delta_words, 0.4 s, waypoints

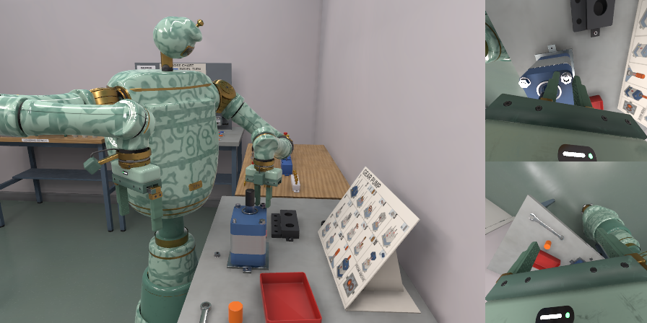R -223 328 686, 0 100 0, -77 1 64, 110. L 69 453 1058, 0 100 0, 90 0 -44, 26. Base. Camera 621, 0 28 96, 100 0 0

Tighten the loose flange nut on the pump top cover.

R right 0 L right 0 ccw 34 B500500500
